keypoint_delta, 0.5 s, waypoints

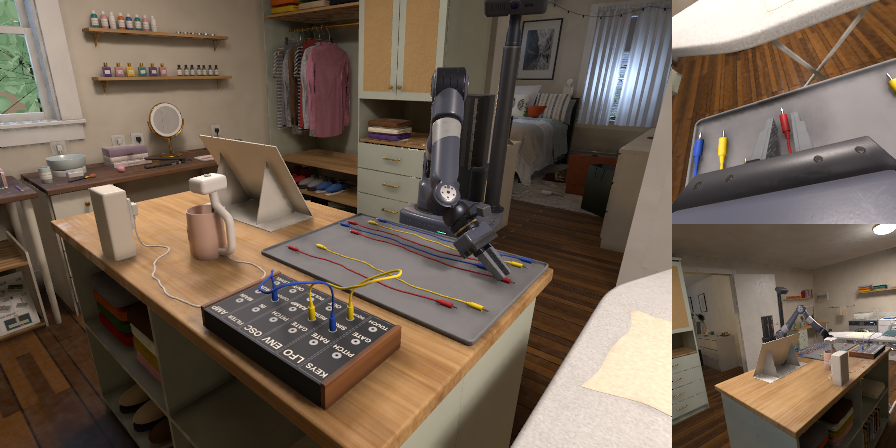R 386 441 870, 55 66 -51, -69 1 -73, 23. Base. Camera 470, 0 34 94, 100 1 0

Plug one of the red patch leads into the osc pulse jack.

R500509500
